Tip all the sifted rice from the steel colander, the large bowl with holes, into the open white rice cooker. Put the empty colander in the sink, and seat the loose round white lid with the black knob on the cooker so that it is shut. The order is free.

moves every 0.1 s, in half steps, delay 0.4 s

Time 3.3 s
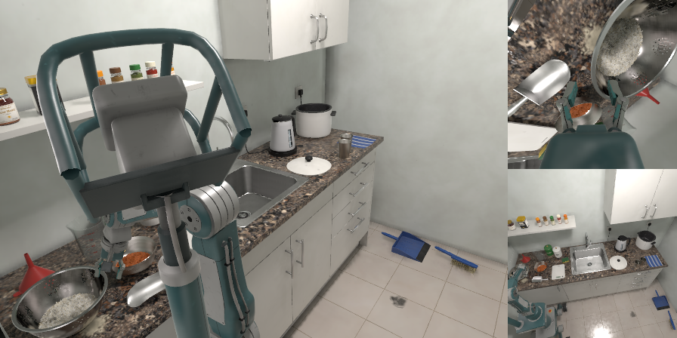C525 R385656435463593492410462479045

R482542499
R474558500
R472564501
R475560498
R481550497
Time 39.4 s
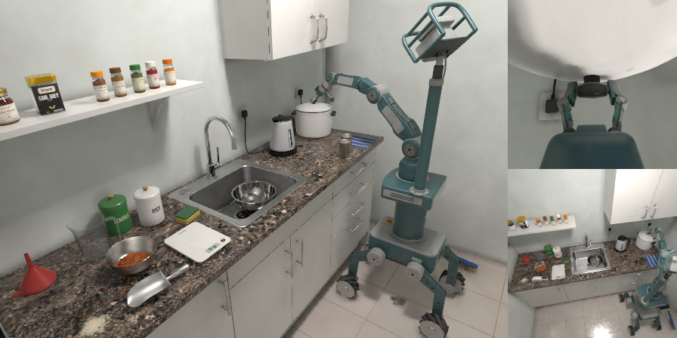C525 R591636812444576532452500413046

R546458474
R561462465
R574472457
R584484454
R587490451
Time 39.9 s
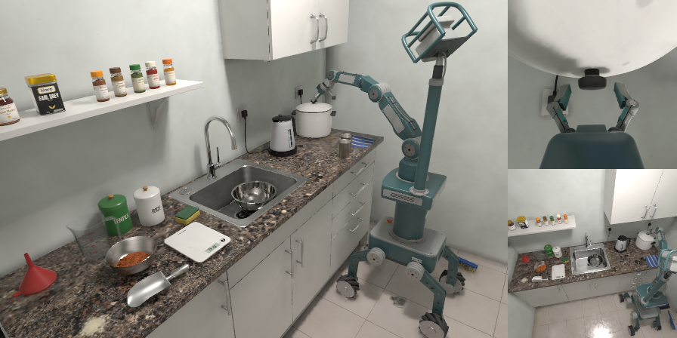C525 R596630810444576531451500413062

R587490451
R584490454
R576492457
R558494468
R539494479
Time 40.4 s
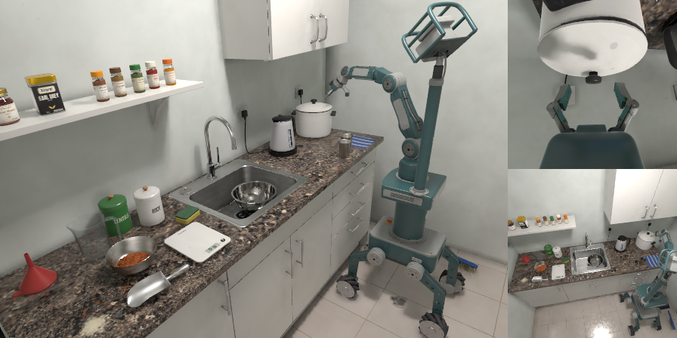C525 R617625798443576532451500413062

R518496489
hold
hold
hold
hold
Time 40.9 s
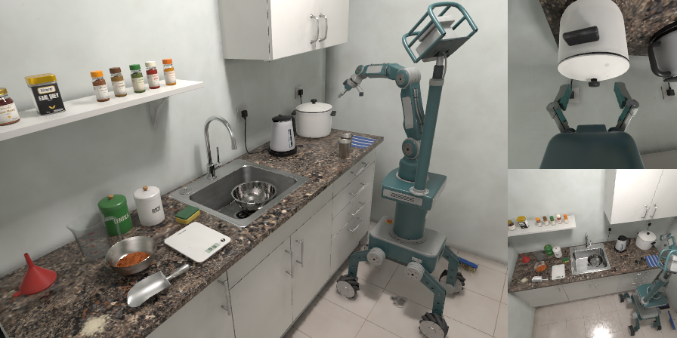C525 R632624790444576532451500413062

R502496500
hold
hold
hold
hold
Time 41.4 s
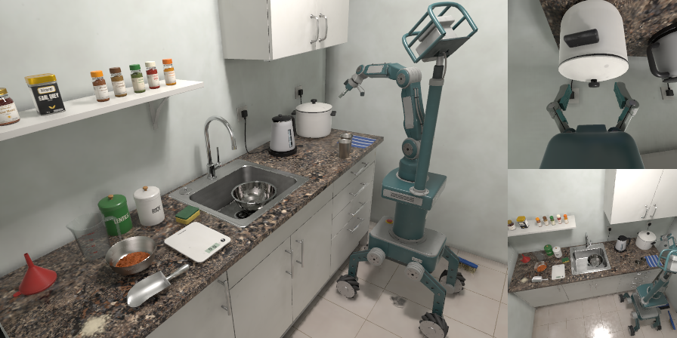C525 R633624789444576531452500413062

hold
hold
hold
hold
hold
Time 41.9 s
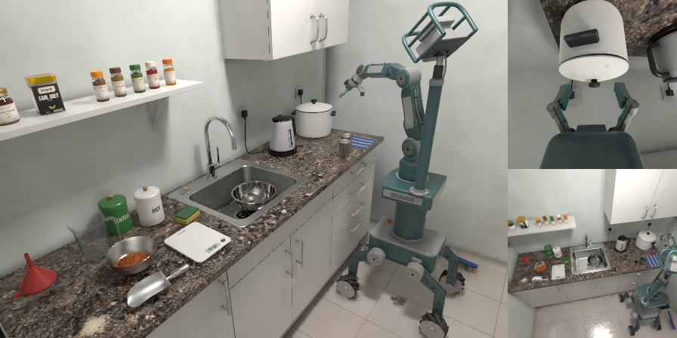C525 R633624790444577531452500413062

done
